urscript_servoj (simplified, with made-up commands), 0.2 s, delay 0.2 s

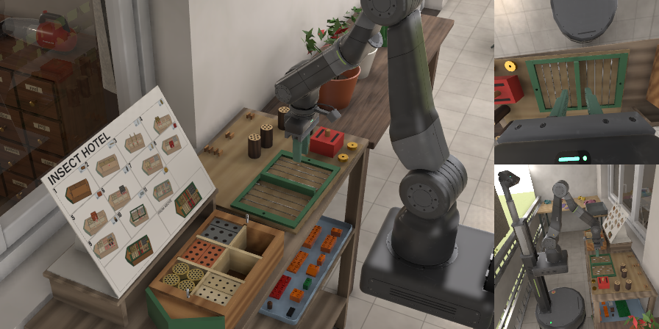R joints 10 27 106 0 47 -7, 423 -128 971, 0 1 -100, 5 100 1, 32. Torso joints 492. Base. Camera -94 1282 1995, 35 -74 -58, -90 -43 0
servoj([0.1730, 0.4715, 1.8527, 0.0080, 0.8147, -0.1240])
rq_move(181)
set_torso([0.492])
set_base([0.000, 0.000, 0.0000])

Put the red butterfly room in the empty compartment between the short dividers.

servoj([0.3994, 0.5470, 1.7299, -0.0021, 0.8613, -0.3435])
set_base([0.000, 0.000, 0.0001])
